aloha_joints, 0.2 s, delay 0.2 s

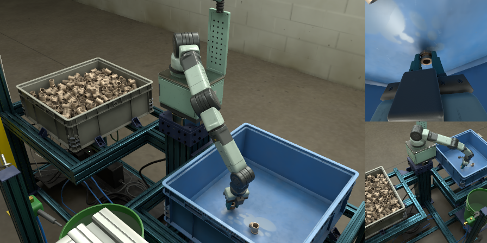R joints -52 103 33 47 -44 54 24, 205 435 734, -14 -22 -97, 85 -52 0, 29. Camera 1166 1004 1885, -62 -56 -55, -67 74 1
[-0.901, 1.805, 0.572, 0.817, -0.771, 0.951, 0.418, 0.31]

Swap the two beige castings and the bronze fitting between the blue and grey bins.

[-0.913, 1.839, 0.576, 0.762, -0.766, 0.960, 0.397, 0.60]
